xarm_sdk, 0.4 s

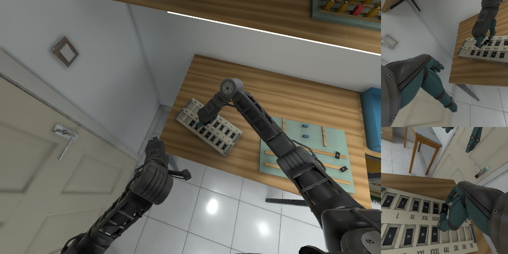R 505 -174 67, 0 0 -100, -23 97 0, 19, tips 17 23 107, 17 69 108, 7 45 62, -11 44 55. L 368 47 179, 0 0 -100, -100 0 0, 96, tips 15 12 123, 21 -106 124, 4 -106 125, -13 -107 122. Base. Head -15 66. Camera 217 -16 756, 39 -11 -92, -27 -96 0
right.set_servo_cartesian([505.1, -174.3, 66.8, -180.0, 0.0, -166.8])
right.set_gripper_position(171)
right.move_thumb(16.9, 22.9, 106.8)
right.move_index(17.0, 69.3, 107.8)
right.move_middle(6.6, 45.2, 62.2)
right.move_ring(-10.7, 43.5, 55.3)
left.set_servo_cartesian([367.8, 47.5, 179.1, -179.9, 0.1, -90.0])
left.set_gripper_position(850)
left.move_thumb(15.0, 12.0, 123.1)
left.move_index(21.1, -105.6, 124.2)
left.move_middle(4.0, -106.2, 125.3)
left.move_ring(-12.6, -106.9, 121.5)
base.move(0.0, 0.0, 0.0)
head.move(-15.4, 66.4)

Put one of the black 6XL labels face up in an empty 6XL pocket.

right.set_servo_cartesian([565.5, -109.4, 49.0, -179.8, 0.1, -147.9])
right.set_gripper_position(38)
right.move_thumb(16.8, 27.5, 104.9)
right.move_index(18.0, 63.0, 105.7)
right.move_middle(6.7, 44.4, 62.8)
right.move_ring(-10.8, 43.6, 55.3)
left.set_servo_cartesian([367.7, 47.7, 179.1, -180.0, 0.0, -90.0])
base.move(0.1, 0.0, 0.0)
